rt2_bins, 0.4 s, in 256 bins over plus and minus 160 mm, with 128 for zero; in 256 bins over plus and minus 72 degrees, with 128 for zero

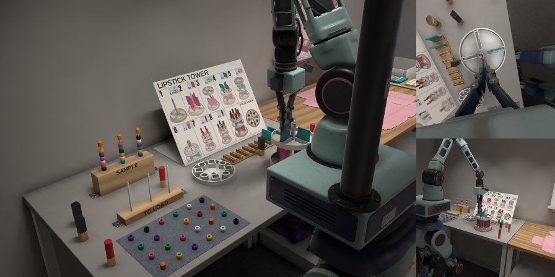R 344 -203 907, 0 -8 -100, -100 0 0, 3. Base. Camera -368 711 1408, 69 -58 -43, -65 -76 -3

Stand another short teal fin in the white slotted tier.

0 128 129 124 128 128 128 255 128 128 128
